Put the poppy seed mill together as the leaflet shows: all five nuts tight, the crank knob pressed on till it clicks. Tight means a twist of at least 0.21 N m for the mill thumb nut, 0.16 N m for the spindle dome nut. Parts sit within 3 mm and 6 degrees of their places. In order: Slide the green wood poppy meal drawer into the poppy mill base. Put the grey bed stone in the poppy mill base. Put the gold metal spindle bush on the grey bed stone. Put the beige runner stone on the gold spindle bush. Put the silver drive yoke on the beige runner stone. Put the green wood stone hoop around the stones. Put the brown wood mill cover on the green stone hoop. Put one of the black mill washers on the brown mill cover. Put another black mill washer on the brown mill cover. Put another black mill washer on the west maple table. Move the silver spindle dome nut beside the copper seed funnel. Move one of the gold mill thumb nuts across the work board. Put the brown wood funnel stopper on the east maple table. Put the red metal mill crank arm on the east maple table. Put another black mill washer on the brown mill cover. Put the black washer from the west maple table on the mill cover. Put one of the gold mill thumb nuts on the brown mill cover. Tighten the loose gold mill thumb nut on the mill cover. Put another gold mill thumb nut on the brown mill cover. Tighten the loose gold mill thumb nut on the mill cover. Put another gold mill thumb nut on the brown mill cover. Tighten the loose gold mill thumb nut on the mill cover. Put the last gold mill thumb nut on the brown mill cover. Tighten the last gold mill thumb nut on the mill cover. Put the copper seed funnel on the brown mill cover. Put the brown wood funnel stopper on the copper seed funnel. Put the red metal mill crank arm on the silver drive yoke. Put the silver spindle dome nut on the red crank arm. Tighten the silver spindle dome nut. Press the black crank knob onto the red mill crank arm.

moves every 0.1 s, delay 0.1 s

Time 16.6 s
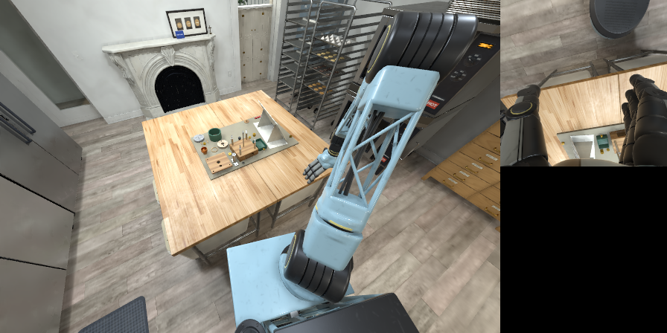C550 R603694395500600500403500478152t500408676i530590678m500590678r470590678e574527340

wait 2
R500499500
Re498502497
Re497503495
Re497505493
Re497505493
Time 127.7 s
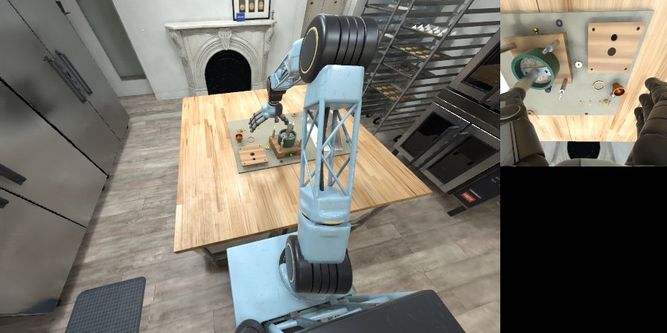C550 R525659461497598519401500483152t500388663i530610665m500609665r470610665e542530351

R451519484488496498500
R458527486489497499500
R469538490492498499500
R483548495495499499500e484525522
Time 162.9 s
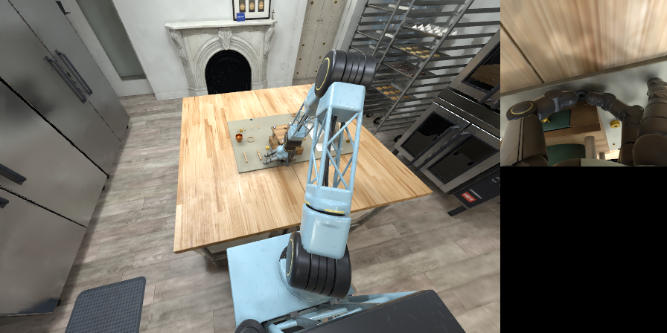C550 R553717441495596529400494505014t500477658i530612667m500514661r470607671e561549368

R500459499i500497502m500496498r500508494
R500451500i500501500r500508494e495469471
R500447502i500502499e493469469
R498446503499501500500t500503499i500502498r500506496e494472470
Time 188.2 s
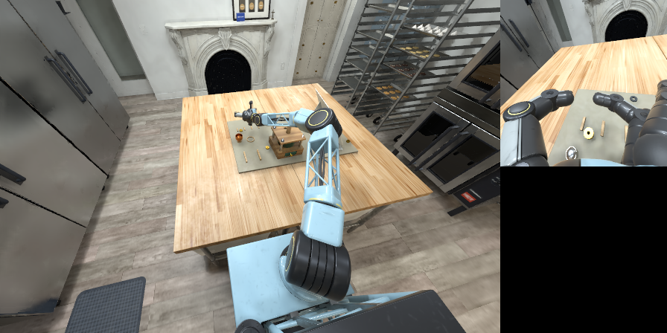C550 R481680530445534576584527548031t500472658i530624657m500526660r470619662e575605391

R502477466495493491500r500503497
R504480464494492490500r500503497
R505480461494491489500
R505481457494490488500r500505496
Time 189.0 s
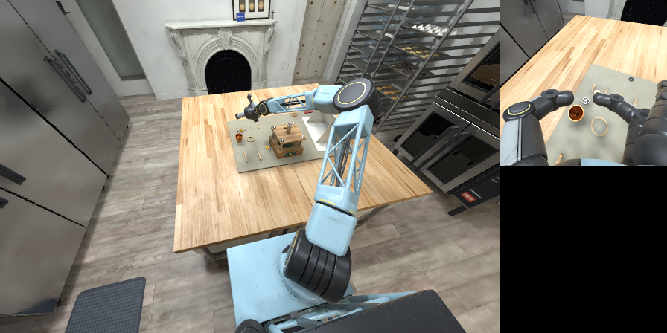C550 R486664497446561558578511562031t500472658i530624657m500526660r470619662e587571375

R518484448491488485500r500505496
R521484448491488485500
R523483448491488485500e518479474
R525482448491488485500e517481475
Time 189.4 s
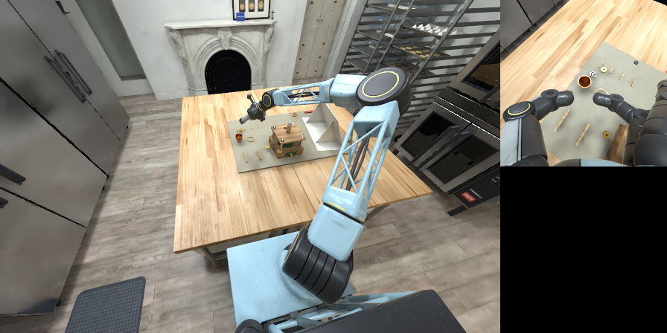C550 R494658475453577543569502573031t500472658i530624657m500526660r470623658e595559363

R528482449491488485500r500502498
R529482450491488485500
R529482453491489486500e506480475
R530482455491489486500r500503497e505482476
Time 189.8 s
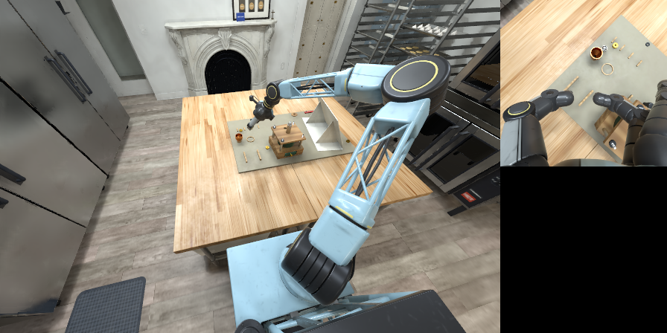C550 R506651453465590527556497583031t500472658i530624657m500526660r470623659e600549351

R531482458491489486500e503482477
R530482461492490487500e500481478
R527483465493491488500e499483479
R527484468493492489500e498485481
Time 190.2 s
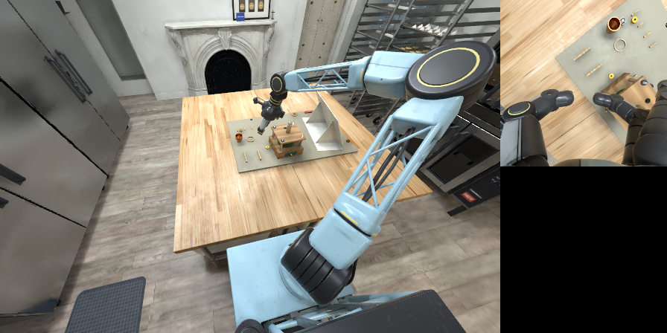C550 R519644434480597513543496590031t500472658i530624657m500526660r470623659e602540340

R525487472493493490500e498487484
R522489476494494491500e498489486
R518492481495495492500e498492489
R515495485496495494500
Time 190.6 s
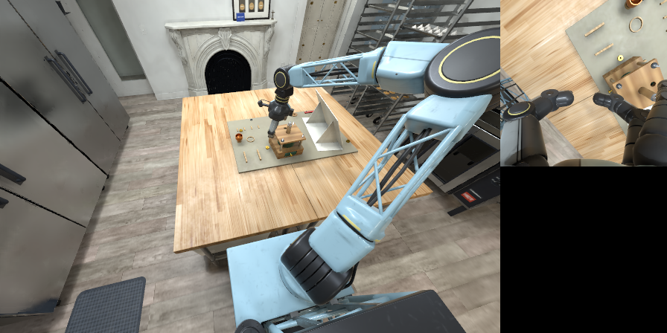C550 R530639422493600505534498594031t500472658i530624657m500526660r470622659e601534331

R510499490497497496500
R506501494498498497500
R503502497
hold
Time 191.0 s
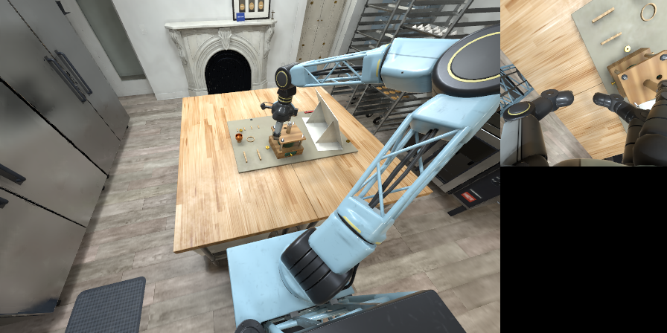C550 R535638417499600501529500596031t500472658i530624657m500526660r470622659e601532328

hold
hold
hold
B500500503
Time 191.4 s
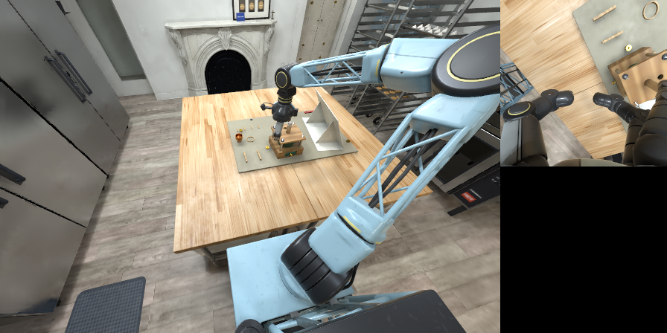C550 R535638417500600500529500596031t500472658i530624657m500526660r470622659e601532329

B499500509
B498500515
B498500521
R499499500 B497500528
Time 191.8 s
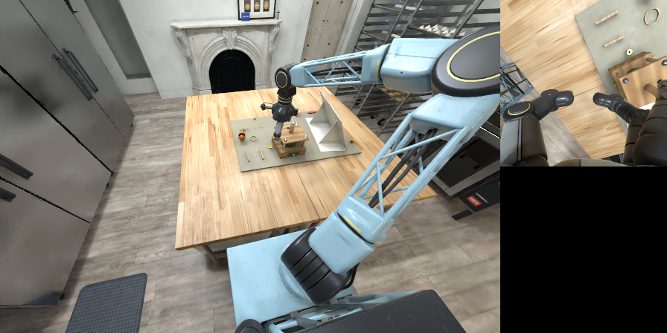C550 R535638417500600500529500596031t500472658i530624657m500526660r470622659e601532328

B496500534
B496500540
R499500499 B496500545
B495500551
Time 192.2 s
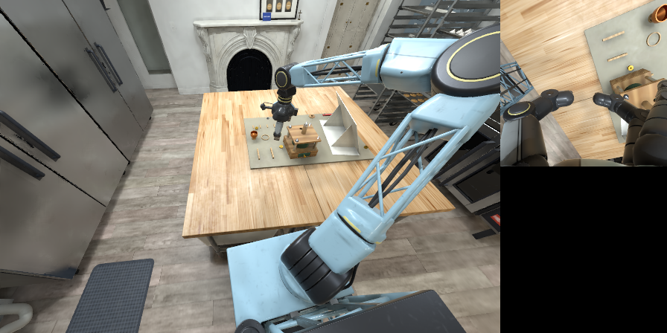C550 R535638417500600500529500596031t500472658i530624657m500526660r470622659e602532328

B494500555
B493500560
B493500564
B493499568
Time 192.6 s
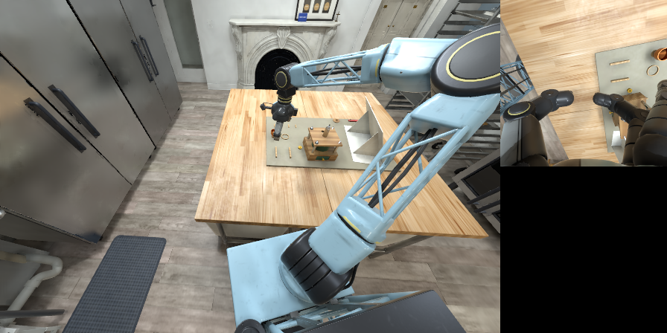C550 R535638417500600500529500596031t500472658i530624657m500526660r470622659e602532328

R499500500 B492499572
B492499575
B492499577
B491499579
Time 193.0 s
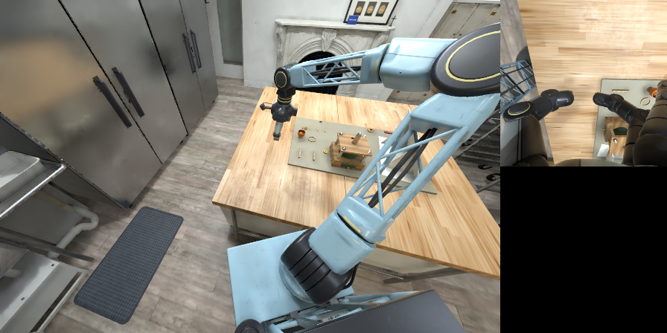C550 R535638417500600500529500596031t500472658i530624657m500526660r470622659e602532328

B491499580
B491499581
B492499582
B491499583
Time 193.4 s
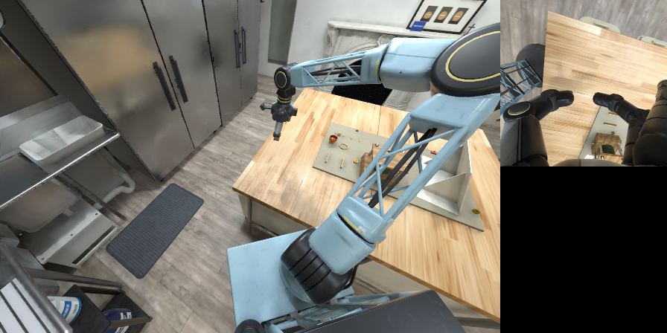C550 R535638417500600500529500596031t500472658i530624657m500526660r470622659e602532328

B491499582
B491499581
B492499579
B492499577
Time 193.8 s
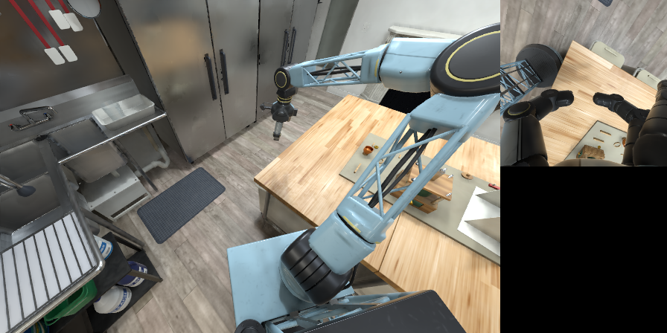C550 R535638417500600500529500596031t500472658i530624657m500526660r470622659e602532328

B492499575
B493499572
B493499568
B493499565
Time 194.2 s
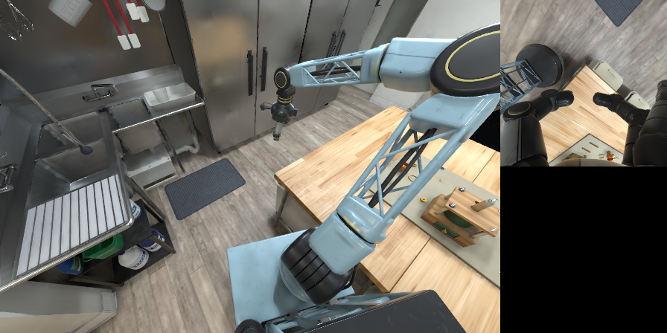C550 R535638417500600500529500596031t500472658i530624657m500526660r470622659e602532328

B494499561
B494499556
B495499551
B495499545
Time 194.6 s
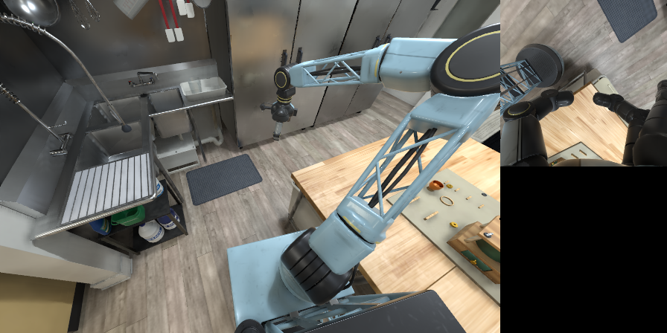C550 R535638417500600500529500596031t500472658i530624657m500526660r470622659e602532328

R501499500 B496499540
R501500500 B497499535
B498499529
B498499522
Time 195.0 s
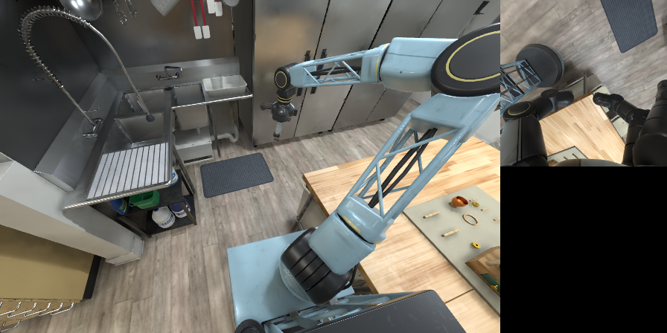C550 R535638417500600500529500596031t500472658i530624657m500526660r470622659e601532328

R501500500 B498499516
R502499500 B499499510
hold
B505499501
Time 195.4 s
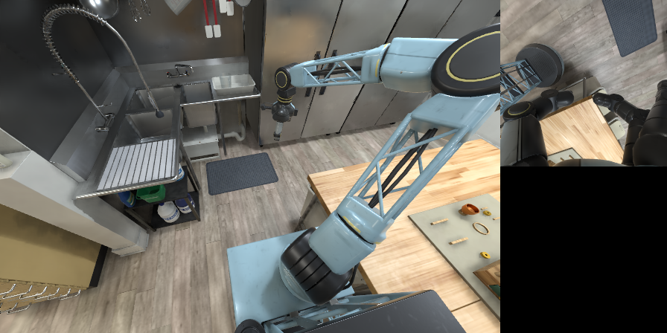C550 R535638417500600500529500596031t500472658i530624657m500526660r470622659e601532329

B511499501
R500501501 B519499503
B526499506
B532500509
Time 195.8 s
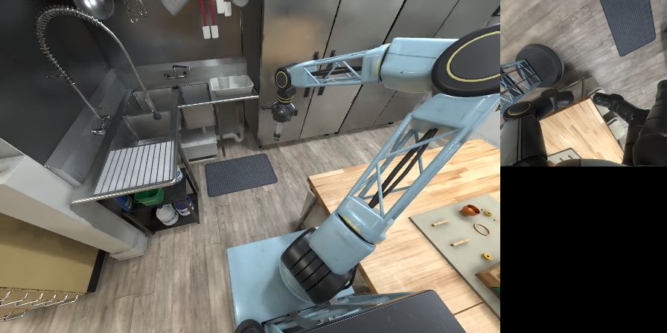C550 R535638417500600500529500596031t500472658i530624657m500526660r470622659e601532327

B538500511
B545501510
B551501510
B556501509
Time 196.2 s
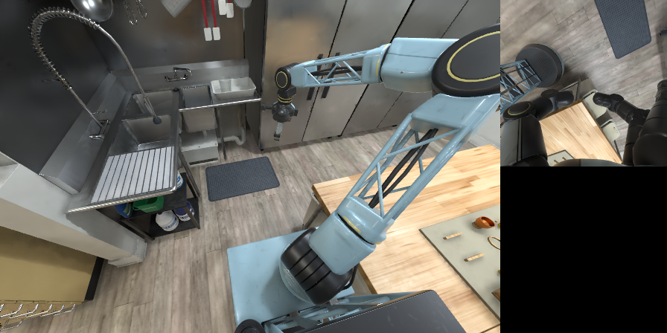C550 R535638417500600500529500596031t500472658i530624657m500526660r470622659e601532326

B561501508
B565502508
B568502508
B570502505
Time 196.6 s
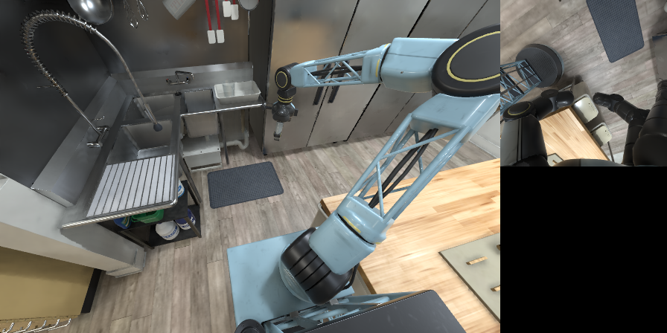C550 R535638417500600500529500596031t500472658i530624657m500526660r470622659e602532325

B572502503
B574502503
B575502502
B574501501
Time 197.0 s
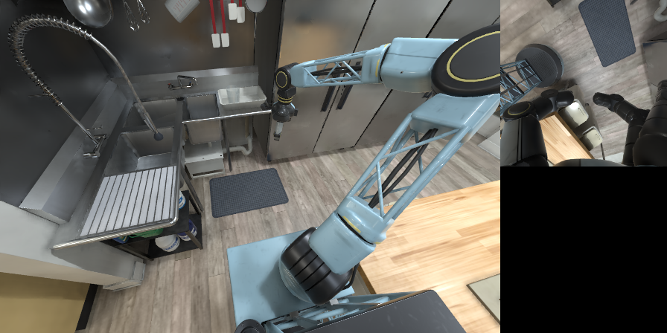C550 R535638417500600500529500596031t500472658i530624657m500526660r470622659e602532324

B573501500
B572501500
B570501500
B567501500
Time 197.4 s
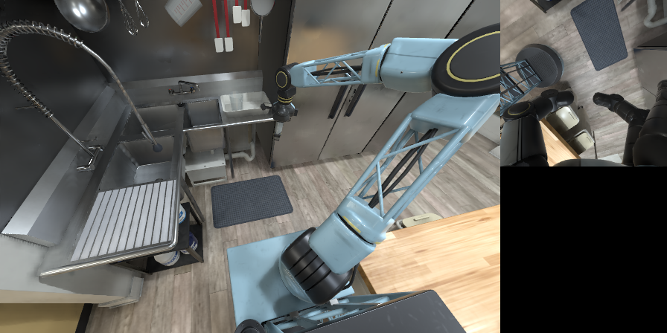C550 R535638417500600500529500596031t500472658i530624657m500526660r470622659e601532325

B563501500
B558501500
B553501500
B548501500
